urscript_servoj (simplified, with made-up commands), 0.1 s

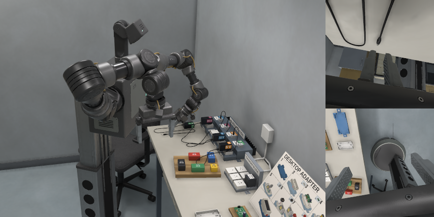R joints 160 53 -123 136 -81 45 -145, 331 -350 501, 0 0 -100, -77 -64 0, 110. L joints 65 76 -123 92 -64 23 130, 129 524 58, -58 -36 -73, 51 -86 2, 16. Torso joints 853. Base. Camera 716 -1465 1179, -28 86 -43, 95 31 1
right: servoj([2.7841, 0.9198, -2.1416, 2.3772, -1.4190, 0.7894, -2.5315])
right: rq_move(0)
left: servoj([1.1393, 1.3288, -2.1529, 1.6062, -1.1173, 0.3974, 2.2614])
left: rq_move(218)
set_torso([0.853])
set_base([0.000, 0.000, 0.0000])

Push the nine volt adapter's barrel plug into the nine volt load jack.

right: servoj([2.7841, 0.9204, -2.1423, 2.3770, -1.4196, 0.7890, -2.5325])
left: servoj([1.1159, 1.3096, -2.1592, 1.5734, -1.1182, 0.4301, 2.2630])
set_base([0.000, 0.000, -0.0006])
